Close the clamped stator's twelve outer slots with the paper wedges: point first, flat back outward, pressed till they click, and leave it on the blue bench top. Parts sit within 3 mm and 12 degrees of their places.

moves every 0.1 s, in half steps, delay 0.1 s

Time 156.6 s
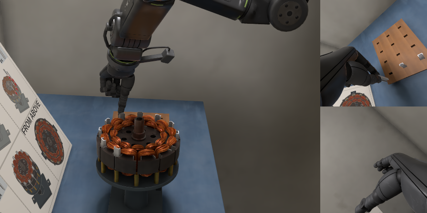C527 R464549495437488423423495564081t513490603i518589604m503590605r489590602l476588586e583573518 L490613459499597477536479409000t512466605i514455606m506463556r492466550l482466545e519521389

L502414447500390500500e524492434
L502416447498390499500e518488451
L505418444497390497500e511478463
L507422440498390495500e506472470
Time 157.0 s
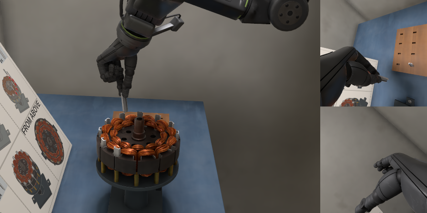C527 R465549495437488423423495564081t513490603i518589604m503590605r489590602l476588586e582573518 L491600451513597481582478446000t512466605i514455606m506463556r492466550l482466545e523519379

L510428433497390492500e499454476
L513438425497390492500e493432480
L516448418499392493500e492414484
L516456412499392493500e495410485
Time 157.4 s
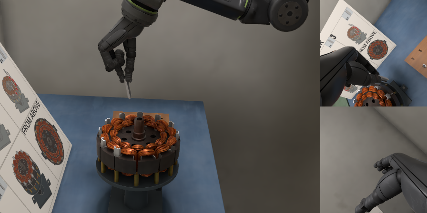C527 R464549495437488423423495564081t513490603i518589604m503590605r489590602l476588586e582574518 L493589440525597492597475503000t512466605i514455606m506463556r492466550l482466545e523510375

L517464405500390496500e500408485
Re499496504 L517472403499390497500e503410488
L520478402496390500500e506422490
L522486403491390505500e508442490
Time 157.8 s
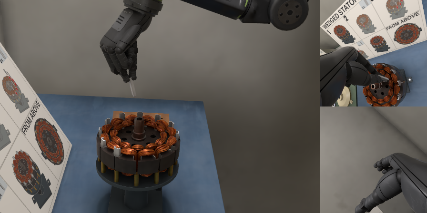C527 R464549495437488423423495564081t513490603i518589604m503590605r489590602l476588586e583573518 L495583426526596510578473557000t512466605i514455606m506463556r492466550l482466545e524496372

L522496403486390507500e507460494
L521512405480392507500e498476506
L521526409475396507500e492492514
Re499498504 L520542419474414505500e484502524
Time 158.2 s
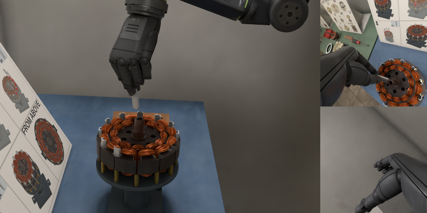C527 R465549495437488423423495564081t513490603i518589604m503590605r489590602l476588586e582573518 L498583411514598516532480593000t512466605i514455606m506463556r492466550l482466545e524491371

L516552433478436502500e485520522
L512552455485460500500e485524522
L508546475e490528515
L506530490
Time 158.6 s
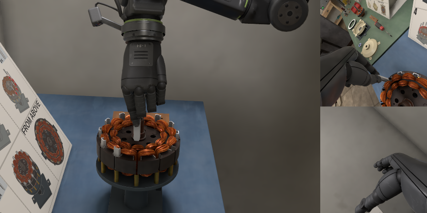C527 R464549495437488423423495564081t513490603i518589604m503590605r489590602l476588586e582574518 L500591400508599509498491600000t512466605i514455606m506463556r492466550l482466545e522494374

L503516497
hold
hold
hold
